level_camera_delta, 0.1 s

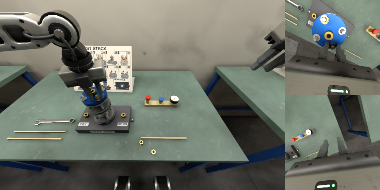R 389 156 281, 5 97 25, 98 0 -20, 29. L -171 257 246, 0 100 0, 95 0 30, 24. Base. Head 0 46. Camera 1281, 0 72 70, 100 0 0

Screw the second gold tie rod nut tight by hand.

R500500500 L500500500500448500500 B500500500 E500500
